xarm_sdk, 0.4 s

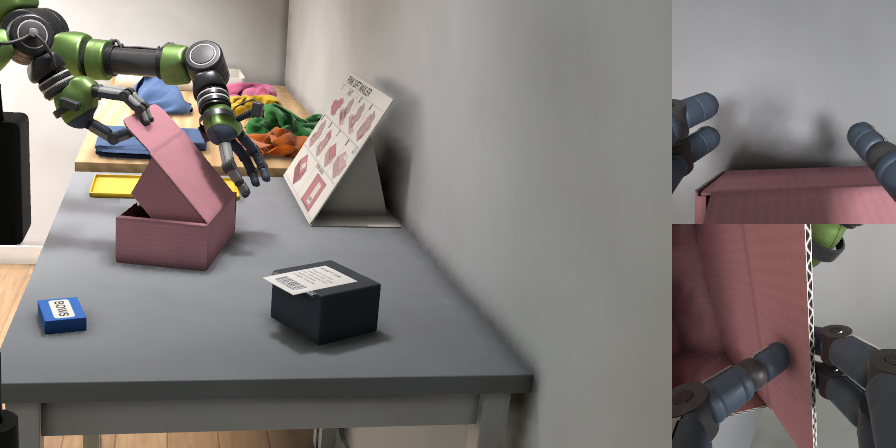R 544 3 1002, 96 -1 -27, 27 0 96, 0, tips 0 -4 143, 12 11 145, -12 10 146. L 729 75 899, 51 -6 -86, -14 -99 -2, 79, tips 0 49 145, 12 -48 147, -12 -48 147. Base. Camera 953 -1482 1284, -4 96 -28, 100 6 7
right.set_servo_cartesian([544.2, 2.9, 1001.8, 105.6, 0.0, 89.5])
right.set_gripper_position(0)
right.move_thumb(0.0, -4.2, 142.8)
right.move_index(11.5, 10.7, 144.9)
right.move_middle(-11.5, 9.5, 146.0)
left.set_servo_cartesian([729.1, 75.3, 898.6, -178.9, -31.1, -8.4])
left.set_gripper_position(536)
left.move_thumb(0.0, 48.8, 145.3)
left.move_index(11.5, -47.7, 146.5)
left.move_middle(-11.5, -47.8, 146.6)
base.move(0.0, 0.0, 0.0)

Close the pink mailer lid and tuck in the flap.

right.set_servo_cartesian([543.5, 2.5, 1001.9, 105.5, 0.0, 89.6])
right.move_thumb(0.0, 15.4, 131.3)
right.move_index(11.5, -9.0, 135.0)
right.move_middle(-11.5, -14.7, 133.6)
left.set_servo_cartesian([701.1, 61.1, 870.3, -176.4, -33.0, -10.5])
left.set_gripper_position(539)
left.move_thumb(0.0, 48.9, 145.2)
left.move_index(11.5, -48.0, 146.5)
left.move_middle(-11.5, -48.3, 146.4)
